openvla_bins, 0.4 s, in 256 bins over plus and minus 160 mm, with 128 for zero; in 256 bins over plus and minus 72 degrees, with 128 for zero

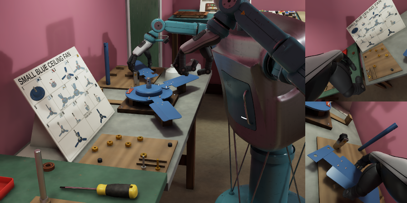R -55 -163 1982, 4 89 46, -90 23 -37, 72, tips 15 3 125, 22 89 126, 4 90 125. L 113 -68 1130, 2 93 36, 100 -5 7, 11, tips 18 -28 106, 17 -66 108, 6 -43 74. Base. Camera 616, -2 -93 -36

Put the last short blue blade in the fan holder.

130 106 82 125 113 124 151 128 128 128 128 128 128 128 128 128 128 128 128 128 128 128 30 128 128 128 128 128 128 128 128 128 128 128 128
